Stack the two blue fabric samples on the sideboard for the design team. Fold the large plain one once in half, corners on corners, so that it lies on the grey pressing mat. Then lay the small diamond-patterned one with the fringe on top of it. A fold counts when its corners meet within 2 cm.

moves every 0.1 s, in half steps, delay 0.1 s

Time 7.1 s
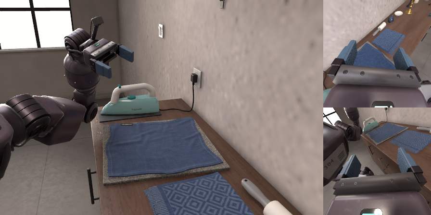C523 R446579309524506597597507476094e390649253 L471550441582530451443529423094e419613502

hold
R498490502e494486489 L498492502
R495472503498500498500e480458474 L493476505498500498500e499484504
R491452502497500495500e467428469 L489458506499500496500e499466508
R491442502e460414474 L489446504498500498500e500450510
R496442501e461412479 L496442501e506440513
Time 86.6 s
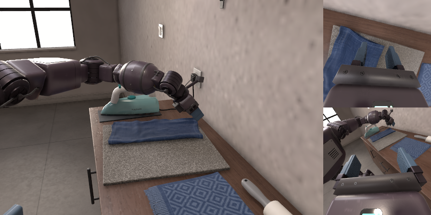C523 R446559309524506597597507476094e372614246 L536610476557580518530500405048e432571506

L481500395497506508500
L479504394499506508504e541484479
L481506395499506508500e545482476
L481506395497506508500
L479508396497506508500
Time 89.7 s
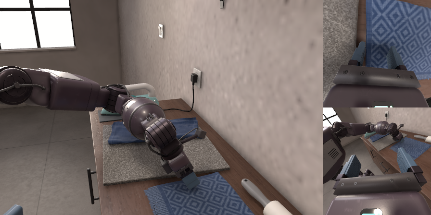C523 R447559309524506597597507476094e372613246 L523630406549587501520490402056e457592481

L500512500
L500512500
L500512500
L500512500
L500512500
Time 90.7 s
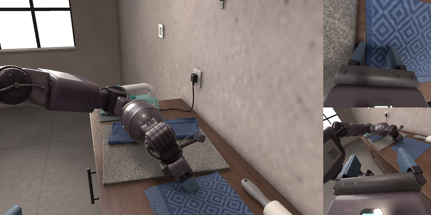C523 R447559309524506597597508476094e372614246 L523633406549587501520490402056e457594481

hold
hold
hold
L501502496498500500490
L502502490496500499490
L502502488494500499490
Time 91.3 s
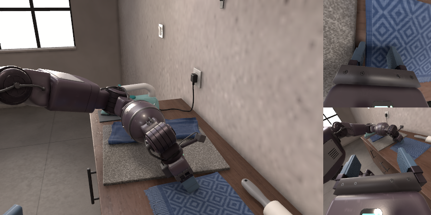C523 R446559309524506597597507476094e372613246 L523633406550587500520489403056e457594481

L503504486492500499500
L502504488488500498490
L503502486486500497490
L505502487488500498490
L505502487492500499490
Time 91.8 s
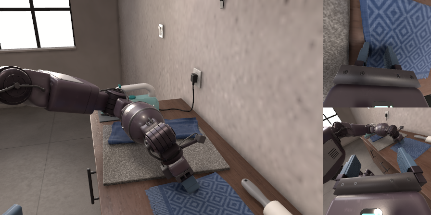C523 R446559309524506597597507475094e372614246 L523632402551586492520480404036e456597480

L502500490496500499490
L501500494498500500490
L501500496
hold
L500500498500500500490
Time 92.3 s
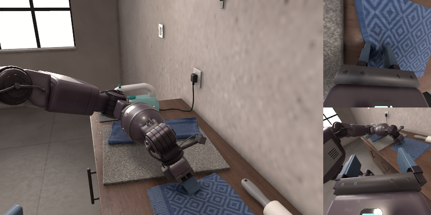C523 R446559309524506597597507476094e372613246 L524632401551585490520477405027e456597480

L500500500500500500490
L500500500500500500490
hold
L500500500500500500490
L500502500500500500491
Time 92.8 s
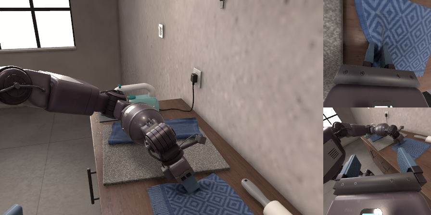C523 R446559309524506597597507476094e372613246 L524632401551585490520477405014e456597480

L502502500500500500493
L502502500500502500493
L502504502502502500495
L500504502502500500495
L500504500500500500495
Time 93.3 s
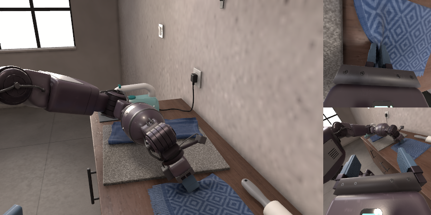C523 R446559309524506597597507476094e372613246 L524632401551585490519477404010e456597480

L500504500500500500500
hold
L499496504504500501500
L498484512508502503500
L498468520511502504500
L496458524513502505500
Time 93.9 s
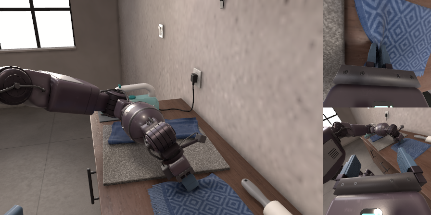C523 R447559309524506597597508476094e372614246 L523630402550586492519481404010e457594481

L495454528516502503500
L492454533514502503500
L488452543509502504500
L483448558508500503500
L479442569506500501500
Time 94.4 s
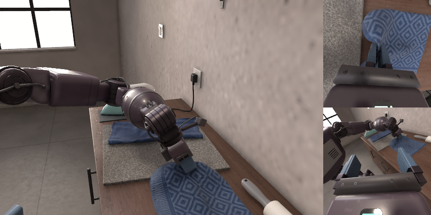C523 R447559309524506597597507476094e372613246 L521618411548588501517492402009e456582488

L478442573506500501500
L478446575506498501500
L478454577506498503500e447458545
L474460583506498503500e439484544
L476466587508498501500e435506541
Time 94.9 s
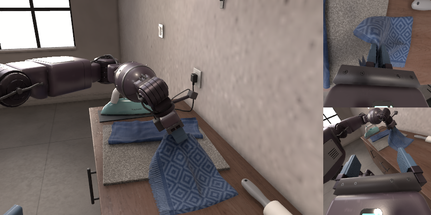C523 R446559309524506597597507476094e372613246 L515604431547588505518496402009e443568501

L476470585508498501500e436510537
L476470583508498501500e442518528
L478476573e449522521
L485482556506498501500e465514514
L491490535e478504510
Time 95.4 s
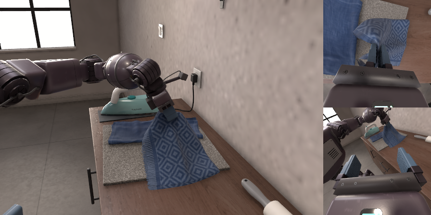C523 R446559309524506597597507476094e372613246 L509596452546588510519501402009e428572508

L497494514e489502506
hold
hold
hold
hold
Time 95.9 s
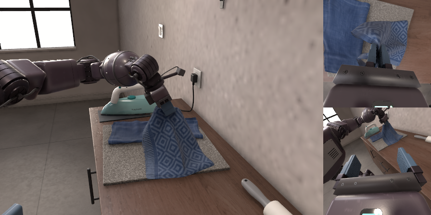C523 R446559309524506597597507476094e372613246 L509595455546588512520503402009e427572508

L500500500
L500500500
L502500498
hold
hold
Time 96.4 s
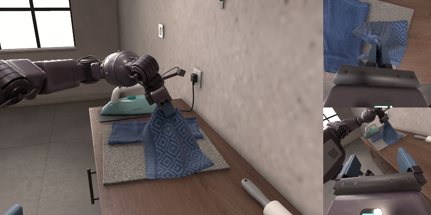C523 R447559309524506597597507476094e372613246 L509595455545588512520503402009e427572508

hold
hold
hold
hold
hold
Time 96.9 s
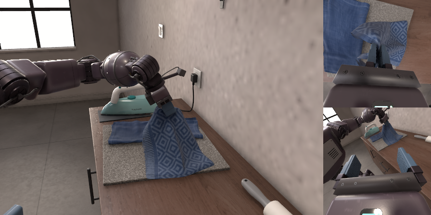C523 R447559309524506597597507476094e372613246 L509595455545588512520503402009e427572508

L495494513
L491488529502502500500
L486480542504502501500
L485476550506500501500
L486478554506500501500
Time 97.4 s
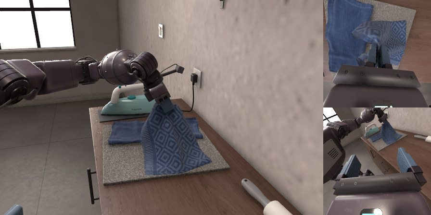C523 R446559309524506597597507476094e372613246 L507592461545588513519504402009e422574510

L485480556506500501500
L486484554
L487486550504500501500
L490490545504500501500
L494492533504498501500
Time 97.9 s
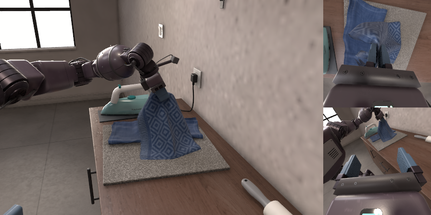C523 R447559309524506597597507476094e372613246 L504588475545588516519508402009e414576512

L497496518
hold
L500500502
hold
hold
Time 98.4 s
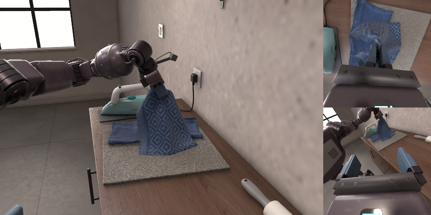C523 R447559309524506597597507476094e372613246 L503587478544588517519509402009e413576513

hold
hold
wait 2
L497500516502500500500
L494500533
L492506545504500503500
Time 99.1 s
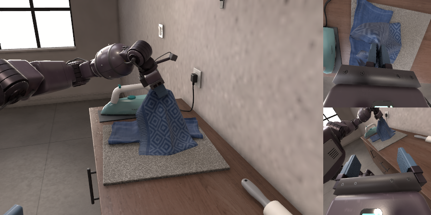C523 R447559309524506597597507476094e372613246 L502587482544588518519510402009e411577513

L491514549
L491526549504500501500
L489536547504500499500
L490542541504500501500
L491544539504500501500
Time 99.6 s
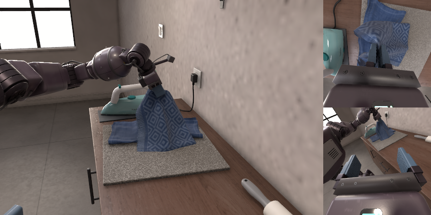C523 R446559309524506597597507475094e372613246 L500594494544588520519513403009e403581513

L493546535
L494548531502498500500
L495548529
L495548528504500501500
L496542522
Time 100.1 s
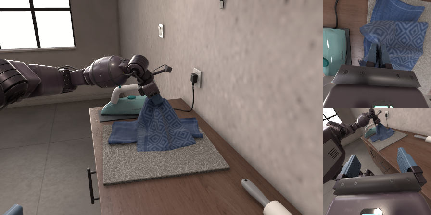C523 R447559309524506597597507476094e372613246 L499606501543588522520514403009e397585513

L495538515
L496538511
L498538510
L498538510
L498536510
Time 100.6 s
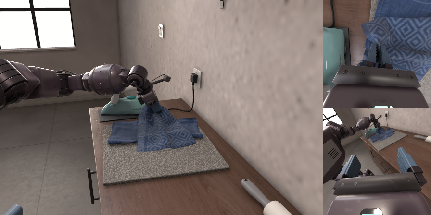C523 R447559309524506597597507476094e372613246 L498616505543587523520515403009e394589512

L496534509502498500500
L498530510
L499520506
hold
hold
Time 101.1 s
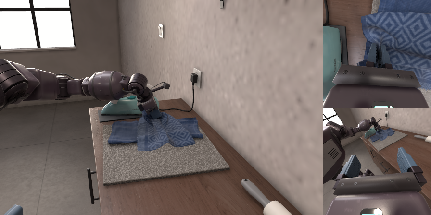C523 R447559309524506597597507475094e372613246 L497623507543587523520516403009e393592511

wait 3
L500498502
hold
L500500502
hold
hold
L500500500500500500533
hold
hold
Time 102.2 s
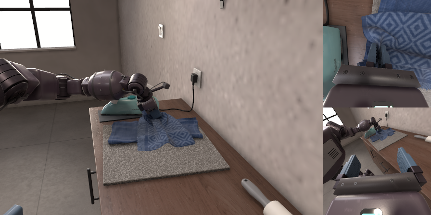C523 R447559309524506597597507476094e372613246 L497623507543587523520516403009e393591511

hold
hold
hold
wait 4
L498500500
hold
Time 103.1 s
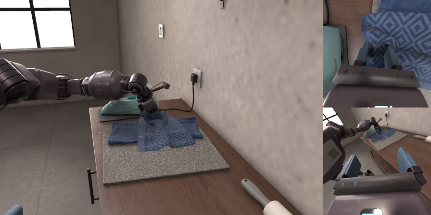C523 R447559309524506597597507476094e372613246 L497623507543587523520516403042e393591511

L500492500
L500480500
L500464500500500500503
L500454500
L501444492498498500505
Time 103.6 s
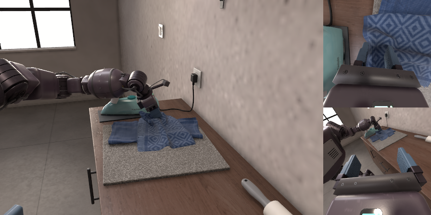C523 R446559309524506597597507476094e372613246 L497618507543587523520516403042e393589512

L504440480494492497500
L507446465489484494500
L509460451485476493500
L510472447483474493500
L510480455485478493500
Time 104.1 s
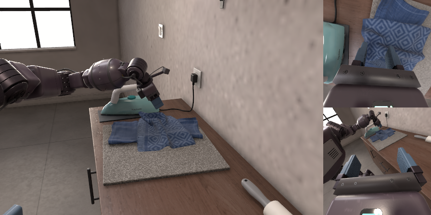C523 R447559309524506597597507476094e372613246 L499605499544587522533507406047e399588512

L506488469491484496500
hold
hold
L500500500
hold
L504504509
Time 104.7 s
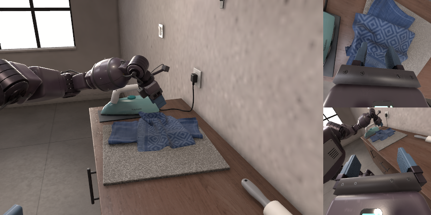C523 R446559309524506597597507475094e372613246 L500602494544588521542501409047e402589511

L514510525498502500500
L523518541498502502497
L531522553498504502500
L534524557500504502500
L534526559500504502497
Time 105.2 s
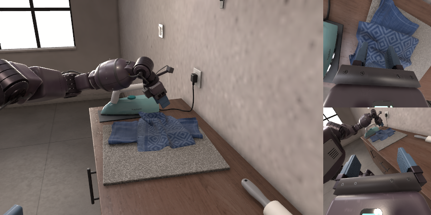C523 R447559309524506597597507475094e372613246 L506607504543589518540500408044e404589511

L531528553500502502497
L525530543
L516530535500500500500
L513532531
L511534527
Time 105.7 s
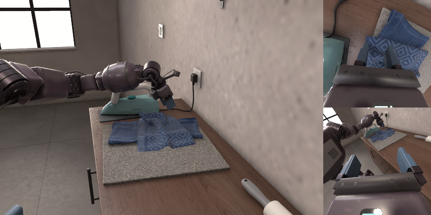C523 R446559309524506597597507475094e372613246 L512616516542589517539499408041e407589510

L510532524
L505522517500500500497
L502510509500500500497
hold
hold
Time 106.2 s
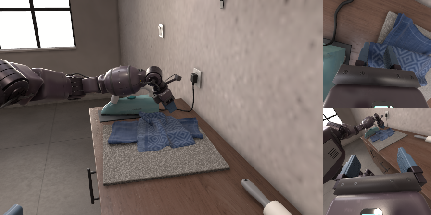C523 R447559309524506597597507476094e372613246 L513620519542589517539500408038e408591509

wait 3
L498500502498500500497
L497502506492500497500
L495504507489500494500
L495506507487500494500
L497504508487500495500
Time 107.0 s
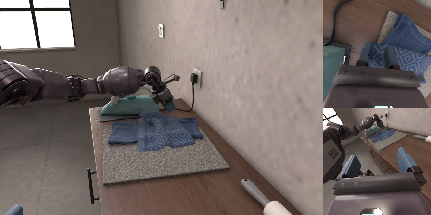C523 R446559309524506597597507476094e372613246 L512620520545589511539492408035e406593509

L497506506487500495500
L497508504489500494500
L497510504489500494500
L499510504489500496500
L500512502491500496500
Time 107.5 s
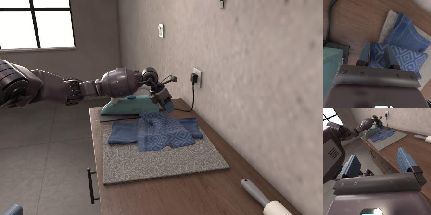C523 R446559309524506597597507476094e372613246 L512622522549587501538480410035e405596508

L500512500
L500512500
L500512500
L500512500
L498512500
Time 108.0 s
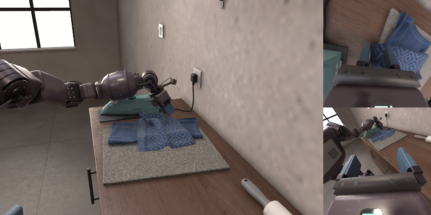C523 R447559309524506597597507476094e372613246 L512625522550587500538478410035e405598507

L500512500
L500512500
L500512500
L500512500
L500512500
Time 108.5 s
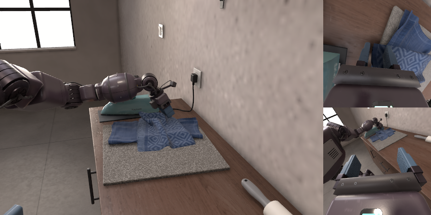C523 R446559309524506597597507476094e372613246 L512629522550587500538478410035e404600506

L500512500
L500514500
L500500500
hold
hold
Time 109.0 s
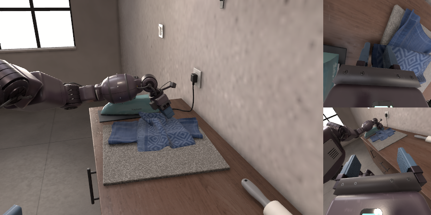C523 R447559309524506597597508475094e372613246 L512629522550587500538478410035e404600506

hold
hold
hold
L502502498500500500494
L503502494500500500487
L503502492
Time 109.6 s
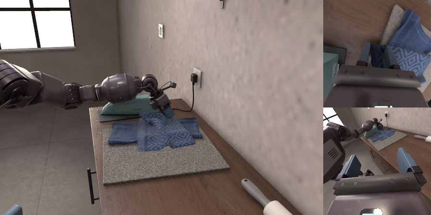C523 R446559309524506597597507476094e372613246 L512629521550587500538478410035e404600506

L504500491500500500480
L504500491
L503502494500500502490
L503502496500500502492
L503502496500500500493
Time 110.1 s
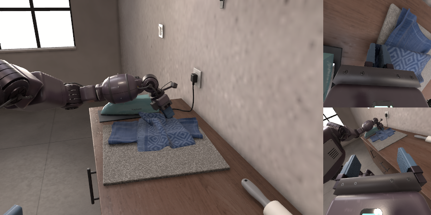C523 R446559309524506597597507476094e372613246 L513629519550587499538477410008e405600506

L501502496
L500502498
hold
L500502500
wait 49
L502490500510500502500
L506478499520500504500
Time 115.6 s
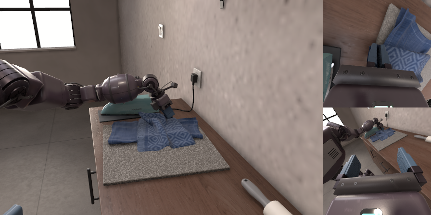C523 R446559309524506597597507476094e372613246 L513628519550587500538478410007e405599506

L516474499522500504500
L524480500520498502500
L532486504516498501500
L534490502514500501500
L534492502512500502500
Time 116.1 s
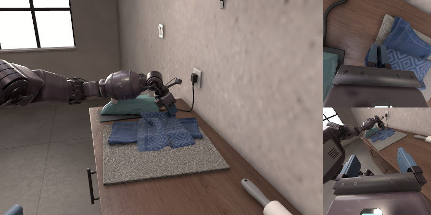C523 R447559309524506597597507476094e372613246 L520623519548586516539496408007e412593508

L528494503510500502500
L518496503
hold
hold
hold
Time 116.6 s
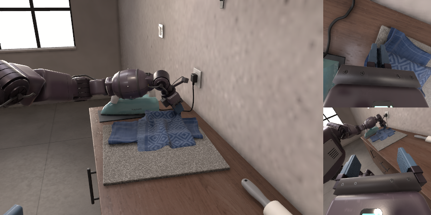C523 R446559309524506597597507475094e372613246 L524622520547586520539500408007e416592507

L512500500503500496500
L522502500503502492500
L531502500503502492500
L530504502503502492500
L532500502504502491500
L530502502504504491500
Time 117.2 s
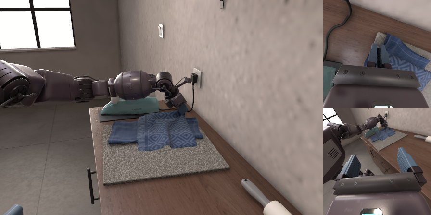C523 R447559309524506597597507476094e372613246 L530623520552582521538500407006e420593505

L531502500504504491500
L526502501503502492500
L516500501
hold
L500500500
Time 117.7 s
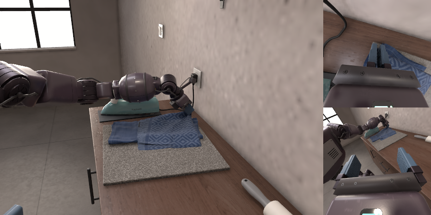C523 R446559309524506597597507475094e372613246 L536623520558579522536500407006e423593504

hold
L500502500
L495510503
L489516504500500500514
L491514502
hold
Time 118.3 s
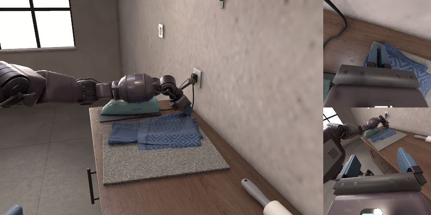C523 R447559309524506597597507475094e372613246 L535625520558579522536500407006e422595504

L500500500
hold
hold
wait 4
L496500509
L492498519
